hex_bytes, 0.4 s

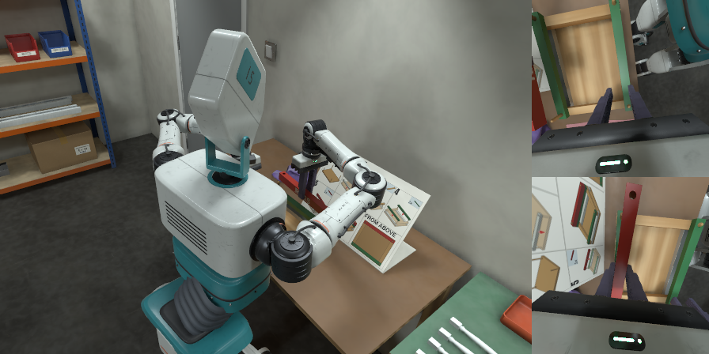R 177 793 1084, -2 100 -1, -84 -3 -55, 24. L -37 811 1047, 11 98 -14, -80 1 -60, 37. Base. Camera 941, 2 56 83, 100 -4 0

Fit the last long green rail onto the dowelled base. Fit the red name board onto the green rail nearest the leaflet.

7267F685B842821748E7A8028067FE8017EF805BFC800800800
